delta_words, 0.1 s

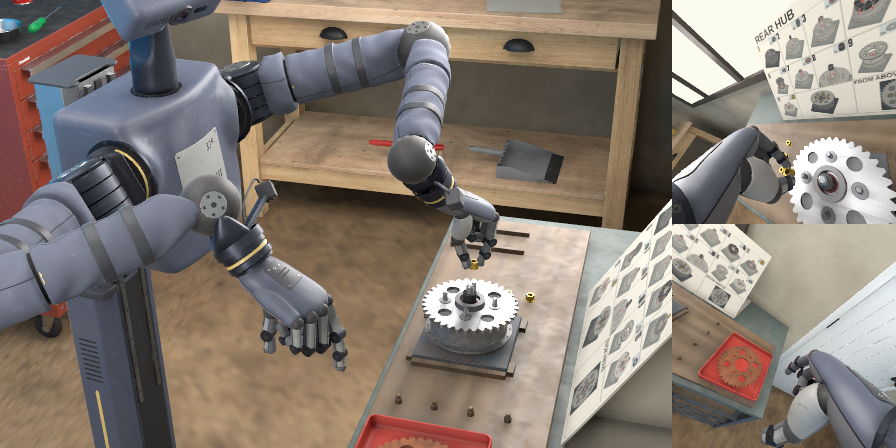R -66 725 1003, 0 100 0, 91 0 -42, 56, tips 15 -1 125, 15 95 126, 6 44 74, -10 40 65, -22 39 59. L 193 823 1380, 0 100 0, -92 0 -39, 1, tips 15 -35 124, 17 -58 126, 7 -46 63, -10 -42 56, -22 -42 50. Base. Camera 1826, -2 48 88, 100 4 0

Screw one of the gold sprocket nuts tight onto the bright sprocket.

R away 1 open 1i500500500m500500499r500500500l501500500 L down 14 near 9 ccw 3 close 1t503485495i501514495m500501501r500499500l500500500 B500500500
